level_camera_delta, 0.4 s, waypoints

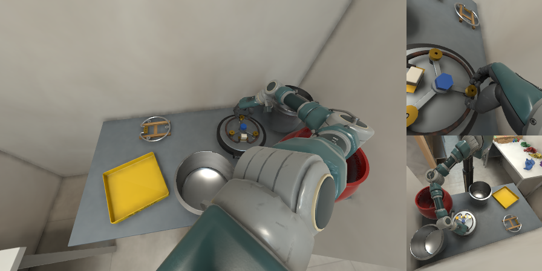R 213 630 547, 1 100 0, -95 1 31, 34, tips 15 23 125, 24 71 126, 6 71 126, -10 40 65, -21 39 59. Base. Head -48 56. Camera 732, 0 83 56, 100 0 0

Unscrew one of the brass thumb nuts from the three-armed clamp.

R500500499500574500499t500500500i500500500m500500500r500500501l500500501 B500500500 E500500
